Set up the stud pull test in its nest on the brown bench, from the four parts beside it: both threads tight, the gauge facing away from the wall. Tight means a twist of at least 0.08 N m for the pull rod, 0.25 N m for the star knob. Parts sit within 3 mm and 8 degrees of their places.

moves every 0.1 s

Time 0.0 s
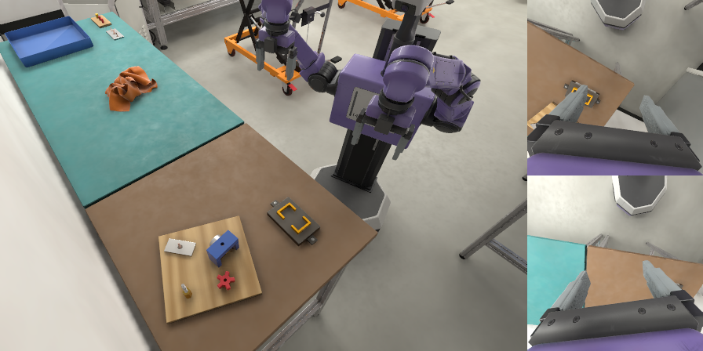C551 R510633460500600500587500450094e511622531 L571636380500600500587500450094e631619424

hold
R500498500 L500498500
R500494500e500494500 L500494500e500494500
R500488500e500488500 L500488500e500488500
R501482500e499482500 L500482500e501479501
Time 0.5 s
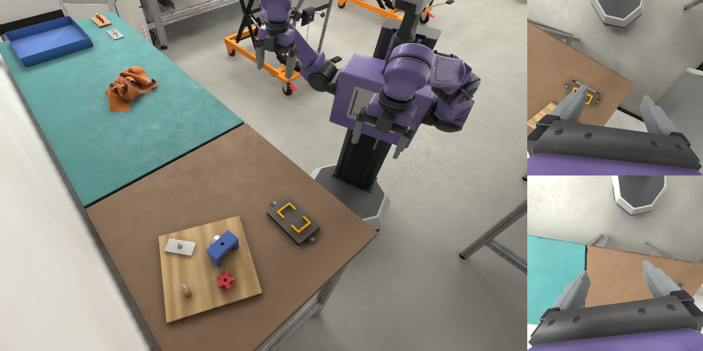C551 R510631460500600500587500450094e511620531 L571635380500600500587500450094e631618424

R501476501e500477500 L501476500e499478499
R501470500e504471499 L500470500e495480498
R500468500e505469499 L500468500e493481497
R500470500e504471499 L500470500e495479498
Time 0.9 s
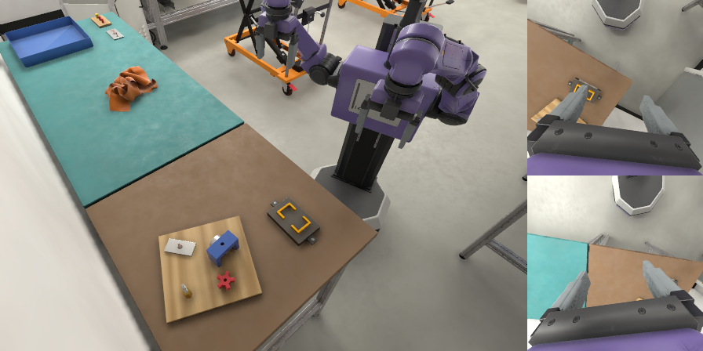C551 R510621460500600500587500450094e512611531 L571625380500600500587500450094e630611424

R500473500e501474500 L500473500e498476499
R500475500e500475500 L500475500e500474500
R500474500e500474500 L500474500e499475500
R500476500e499475500 L500475500e501474500
